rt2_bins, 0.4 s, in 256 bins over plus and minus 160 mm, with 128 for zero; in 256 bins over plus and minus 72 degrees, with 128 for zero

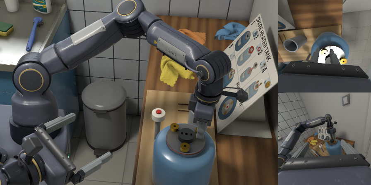R 299 -138 1173, 63 77 -14, 74 -64 -21, 110. L 568 100 980, 0 0 -100, -19 -98 0, 34. Base. Camera 448 -664 1773, -6 75 -66, 100 10 2

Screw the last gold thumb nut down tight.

0 128 128 128 128 128 128 0 127 131 128 128 128 212 185 128 128 128
